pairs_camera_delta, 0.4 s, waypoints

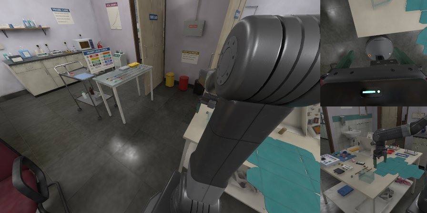R 275 47 611, 0 79 61, 83 34 -44, 110. Base. Head 34 38. Camera 677, 0 -79 -62

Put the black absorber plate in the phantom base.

position x=+0 y=+0 z=+0 rotation rx=+0.0 ry=+0.0 rz=-0.1 | base forward=-1 left=+58 turn_left=-6.7 | head pan=-0.2 tilt=+0.0
